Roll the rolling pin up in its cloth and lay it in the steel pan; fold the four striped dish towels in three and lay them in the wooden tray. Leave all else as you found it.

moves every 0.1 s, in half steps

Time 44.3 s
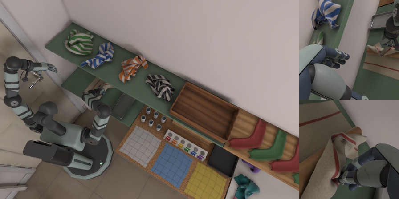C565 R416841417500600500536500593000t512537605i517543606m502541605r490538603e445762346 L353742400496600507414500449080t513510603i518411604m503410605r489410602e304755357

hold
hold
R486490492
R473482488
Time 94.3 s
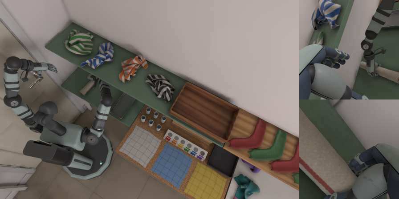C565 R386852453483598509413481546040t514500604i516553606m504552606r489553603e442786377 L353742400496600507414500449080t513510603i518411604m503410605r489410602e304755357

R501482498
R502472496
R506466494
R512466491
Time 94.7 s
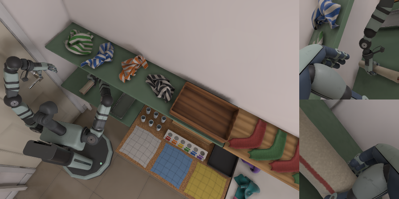C565 R387848452483598509413481546040t514500604i515553606m504552606r489553603e442784375 L353742400496600507414500449080t513510603i518411604m503410605r489410602e304755357

R516466491
R516470491
R516472491
R514476491
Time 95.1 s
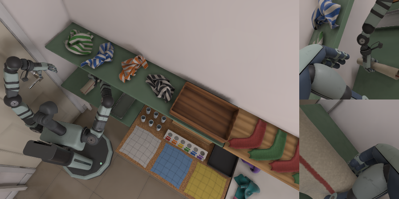C565 R390842451483598509413481546040t514500604i515553606m504552606r489553603e444781372 L353742400496600507414500449080t513510603i518411604m503410605r489410602e304755357

R508484493
hold
hold
hold
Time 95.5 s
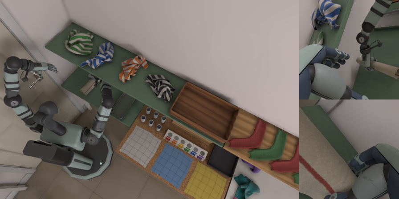C565 R391841450483598509413481546040t514500604i515553606m504552606r489553603e445781371 L353742400496600507414500449080t513510603i518411604m503410605r489410602e304755357

hold
hold
hold
hold
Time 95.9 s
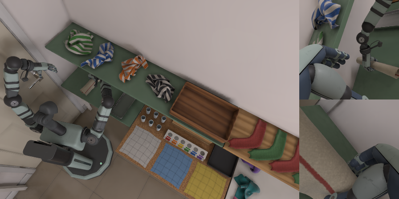C565 R391841451483598509413481546040t514500604i515553606m504552606r489553603e445781371 L353742400496600507414500449080t513510603i518411604m503410605r489410602e304755357

hold
hold
hold
hold
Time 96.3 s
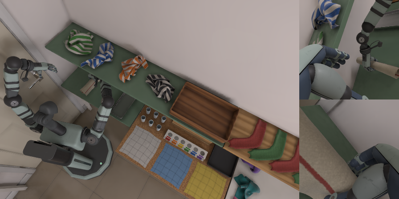C565 R391841451483598509413481546040t514500604i515553606m504552606r489553603e445781371 L353742400496600507414500449080t513510603i518411604m503410605r489410602e304755357

hold
hold
hold
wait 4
R503496495
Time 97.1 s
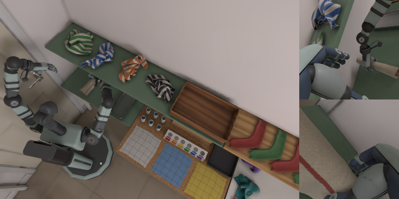C565 R391841450483598509413481546040t514500604i515553606m504552606r489553603e445781371 L353742400496600507414500449080t513510603i518411604m503410605r489410602e304755357

R522494485
R545492474499500497500
R556490469499502497500
R556490467
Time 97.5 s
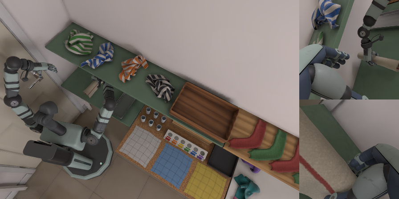C565 R399840446484598508413482547040t514500604i515553606m504552606r489553603e450778366 L353742400496600507414500449080t513510603i518411604m503410605r489410602e304755357

R556492467e540496467
R556492469498502499500
R556492469
R556492469
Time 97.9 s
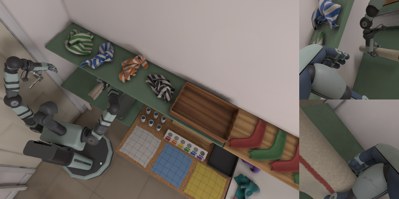C565 R412839439484598508414482548040t514500604i515553606m504552606r489553603e457777359 L353742400496600507414500449080t513510603i518411604m503410605r489410602e304755357

R555494466499500497500
R555494466
R554496468499502497500
R556496467
